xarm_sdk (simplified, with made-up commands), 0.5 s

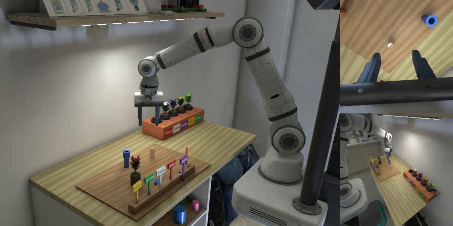R 539 210 185, 0 -1 -100, 72 69 0, 54. Base. Camera -215 1119 665, 55 -76 -35, -80 -59 3
arm.set_servo_cartesian([539.2, 209.8, 185.2, -179.8, 0.5, 133.8])
arm.set_gripper_position(417)
base.move(0.0, 0.0, 0.0)

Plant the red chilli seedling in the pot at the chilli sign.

arm.set_servo_cartesian([485.4, 321.0, 167.8, -179.9, 0.2, 133.8])
